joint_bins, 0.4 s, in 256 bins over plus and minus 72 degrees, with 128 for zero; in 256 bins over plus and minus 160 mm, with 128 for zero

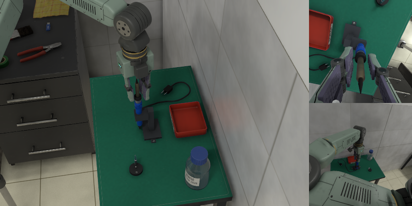R joints -78 110 84 119 70 85 -150, 624 115 174, 0 0 -100, -94 -34 0, 27. Torso joints 510. Camera 619 -687 1020, 4 67 -74, 100 -8 -2

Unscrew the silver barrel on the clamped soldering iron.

129 119 123 128 133 137 210 57 128
